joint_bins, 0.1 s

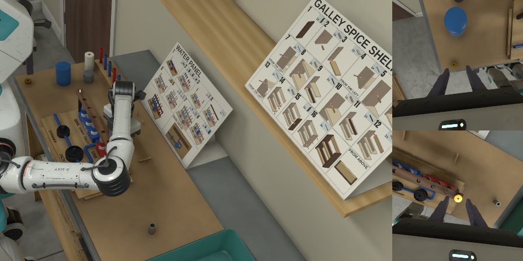R joints 109 39 -93 104 -74 96 -130, 432 -162 187, 0 -1 -100, 27 -96 1, 53. L joints 101 98 -91 124 94 -99 24, 302 443 114, 0 1 -100, -3 -100 -1, 53. Torso joints 365. Base. Camera -77 -1211 1452, 44 57 -69, 87 -48 15

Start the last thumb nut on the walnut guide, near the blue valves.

128 128 128 128 128 128 128 106 130 130 120 127 124 133 126 105 128 128 128 128
